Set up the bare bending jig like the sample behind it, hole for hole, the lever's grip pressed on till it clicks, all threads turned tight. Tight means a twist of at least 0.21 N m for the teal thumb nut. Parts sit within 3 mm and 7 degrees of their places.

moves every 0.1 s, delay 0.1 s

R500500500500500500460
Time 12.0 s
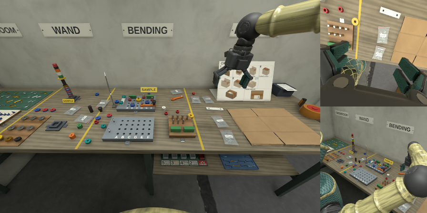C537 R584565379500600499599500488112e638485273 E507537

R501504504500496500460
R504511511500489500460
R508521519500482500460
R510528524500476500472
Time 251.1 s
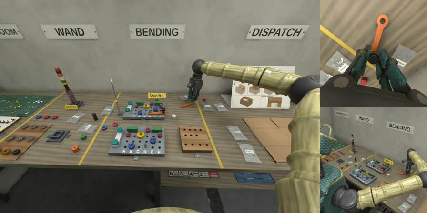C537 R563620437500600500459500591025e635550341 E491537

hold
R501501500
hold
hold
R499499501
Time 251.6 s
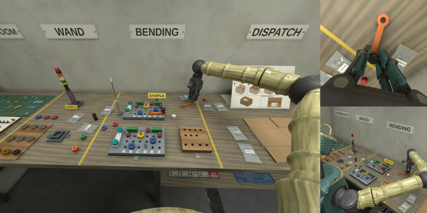C537 R564621437500600500459500591025e635551341 E491537

R498499500
R497500499
R498500498
R500500498
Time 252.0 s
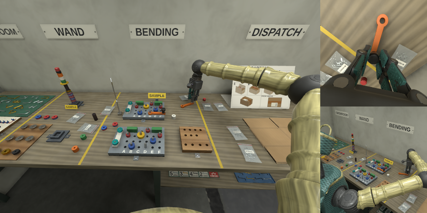C537 R563621437500600500459500591025e635550341 E491537

hold
R501500500
R501500500
hold
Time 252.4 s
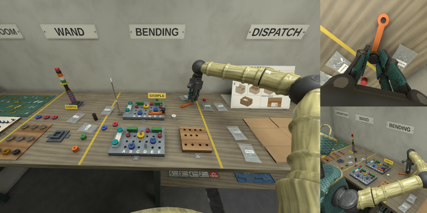C537 R564621437500600500459500591025e635550341 E491537

R499500500
R499501500
R499503500
R499503500
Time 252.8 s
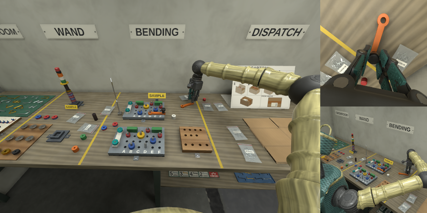C537 R564621437500600500459500591024e635551341 E491537

R499503500
R499504500
R500504500
R500504499
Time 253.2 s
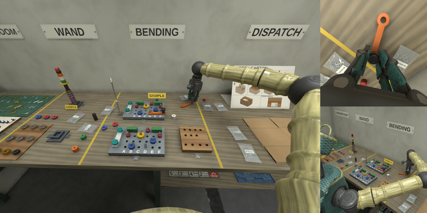C537 R564623437500600500459500591024e635551341 E491537

hold
hold
R500506500
R500508500
R500510500
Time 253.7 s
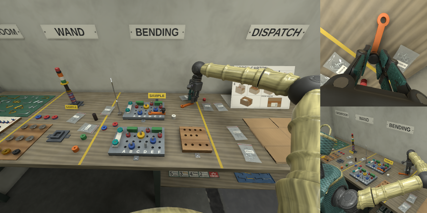C537 R564623437500600500459500591024e635551341 E491537

R500512500
R500514500
R500515499
R500515499
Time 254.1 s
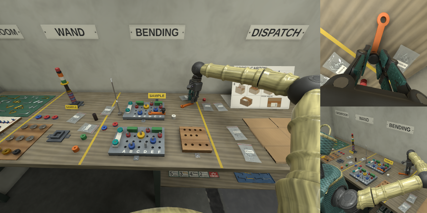C537 R564623438500600501459499591024e635551342 E491537

hold
hold
R500507499e501507501
R500500499
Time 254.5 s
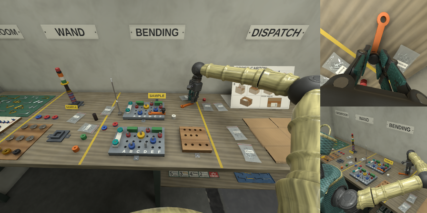C537 R564623437500600501459499591024e635552341 E491537

R499488498
R497474496
R492461487500501500500
R487457477500503500500e506484491
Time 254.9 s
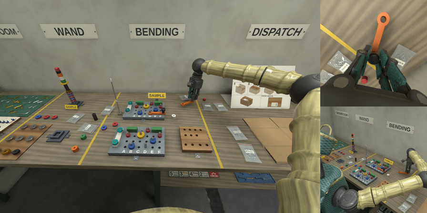C537 R562614434500600500459500591024e636547339 E491537

R481466466500505500500e509488489
R476478457499506500500e509489489
R473488453499506500500e509491489
R472493451499507500500e507493491
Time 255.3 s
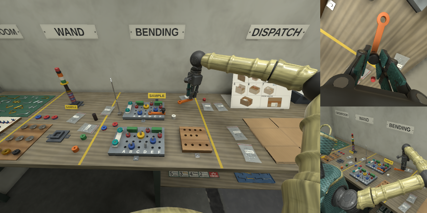C537 R552604418501600501467499594024e640542334 E491537

R472497451499507501500e506494492
R471499451499507501500e504494494
R471500451499507501500e502495496
R471500451499506500500e500494498
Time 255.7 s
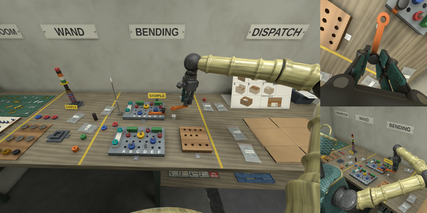C537 R540603396500600501477499597024e642539331 E491537

R472500451499506500500e498493499
R472499451499507501500e496492500
R472499451499507501500e494491502
R471500451499507501500e491490504
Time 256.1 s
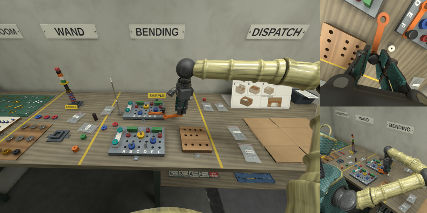C537 R528603375501600501487499599024e640536332 E491537

R471500451499507501500e488489505
R471500451499507500500e485487507
R471500451499506500500e482486509
R472502452499506501500e480486509
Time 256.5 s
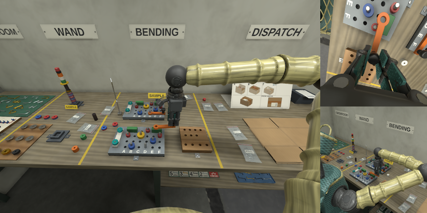C537 R516603354501600500497500600024e633530335 E491537

R475504457500506501500e480487509
R479505465500505501500e481490509
R486507477499503501500
R492509487
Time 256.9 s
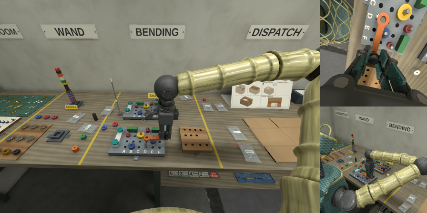C537 R508605339501600501504499600024e627526338 E491537

R497506494
hold
R499499500
hold
hold
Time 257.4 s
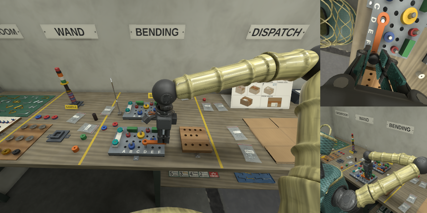C537 R506607337500600500504500600024e624525339 E491537

hold
hold
R500500500
R500502501500501500500
R500502501
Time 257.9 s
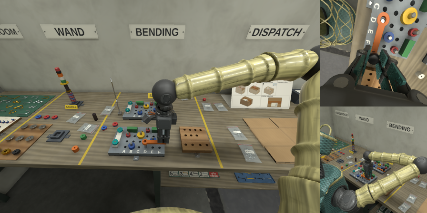C537 R506608337500600500505500600024e624526339 E491537

R500502501
R500503500
R500504500
R500505500
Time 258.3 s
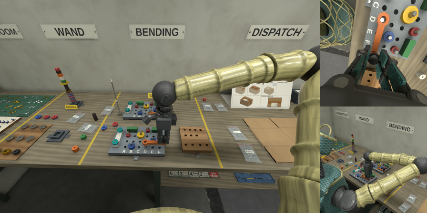C537 R507609338500600500505500600024e624526340 E491537

R500505499
R500504499
R499504500
R499504500
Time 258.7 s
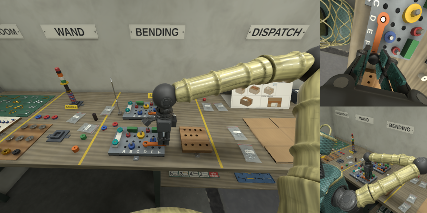C537 R507612338500600500505500600024e624527340 E491537

R500504500
R500504500
R500505500e501505502
R499505500e500506503
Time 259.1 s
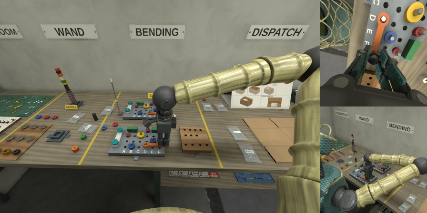C537 R507614338500600500505500600024e623528341 E491537

R499504500
R500504500
R500504499
R500504500
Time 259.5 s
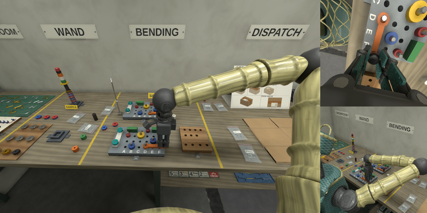C537 R507616338500600500505500600024e623530342 E491537

R500504500
hold
R500499500
hold
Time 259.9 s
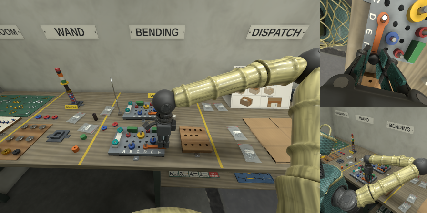C537 R507617338500600500505500600024e623530342 E491537

hold
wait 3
R500500499500501500510
R500500499500501500509
hold
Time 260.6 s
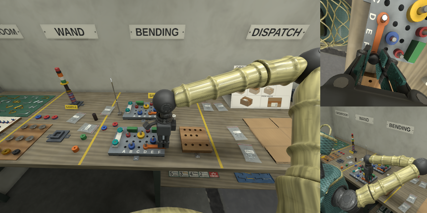C537 R507617337500600500506500600033e623529342 E491537

hold
R499493500
R499482500
R495472501500503500537
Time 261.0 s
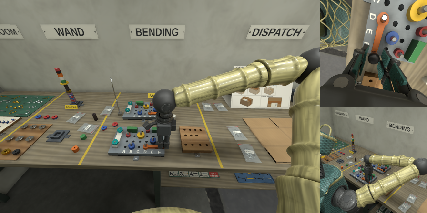C537 R507615337500600500506500600033e623527341 E491537

R489465503500509500500e493482495
R479466505500514500500e483480500
R471473507500516500500e472478505
R464479509500517500500e464478509
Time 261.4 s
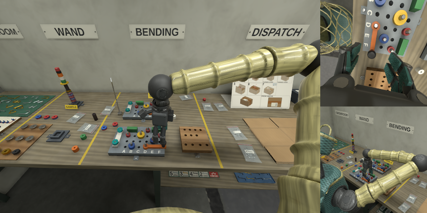C537 R500600339500600500521500598070e616518340 E491537

R461485510500517500500e461481510
R462487511500517500500e462483509
R465488510500516501500e465485506
R471490507500513501500e472488504
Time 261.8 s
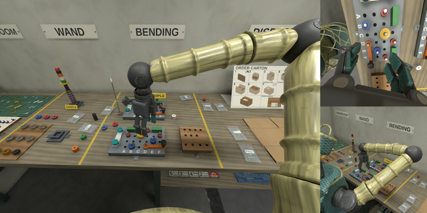C537 R484594344501600500546500589070e600510344 E491537

R479493505500510500500
R488496504500506500500
R495499501
hold
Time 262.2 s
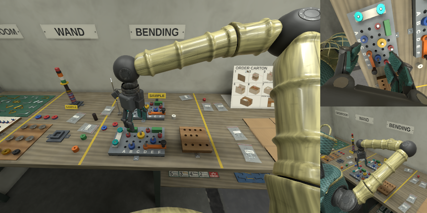C537 R476591346501600500557500582070e593508345 E491537

hold
hold
hold
hold
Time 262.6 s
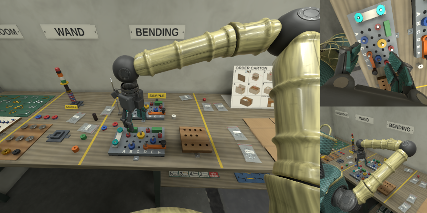C537 R476591346501600500557500582070e593508345 E491537

R500500500
hold
hold
R500500500
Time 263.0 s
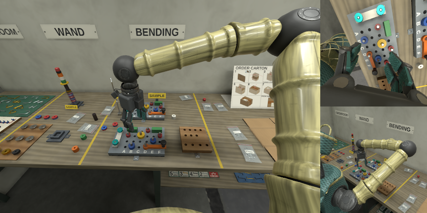C537 R476591346500600500557500582070e593508345 E491537

done
